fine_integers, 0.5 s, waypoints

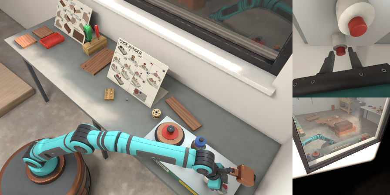R 483 -1024 118, 21 -57 -79, 94 34 0, 37. Base. Camera -23 -933 1175, 51 38 -77, 62 -79 2
48299,-102372,11756,14757,20885,-4976,3692,0,0,0

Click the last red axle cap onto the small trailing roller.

44633,-95391,17280,10958,22487,-3936,3692,-2,3,0
